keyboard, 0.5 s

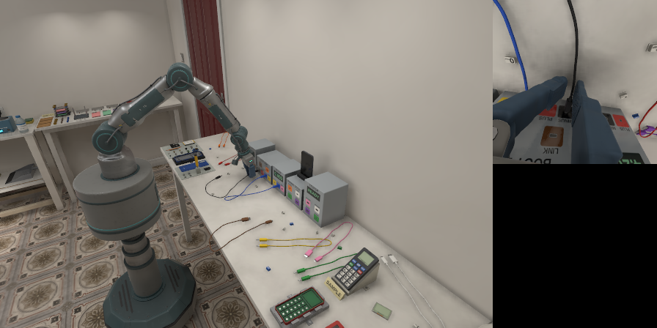R -16 752 1307, 18 96 20, -44 -10 89, 15. Base. Camera 776, -2 47 88, 100 5 0

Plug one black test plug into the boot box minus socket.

> d9 r1 w4 x8
